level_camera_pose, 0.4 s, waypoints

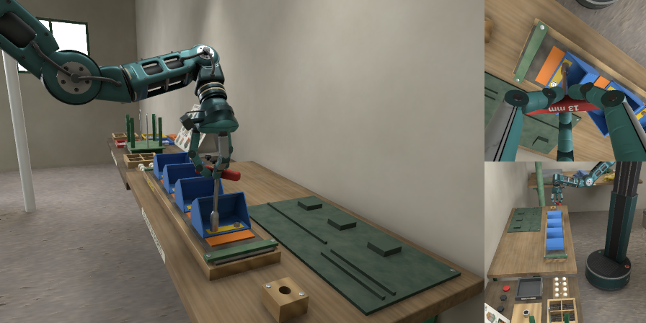R -54 202 659, 0 100 0, -49 0 87, 16, tips 0 -11 150, 12 7 151, -22 13 154. Base. Camera 1242, 1 26 97, 100 -4 0
R487550415500600500451500587016t500500500i500500500m500500500 B500500500

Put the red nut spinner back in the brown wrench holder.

R486550414500600499464501593000t500504498i486495493m523488489
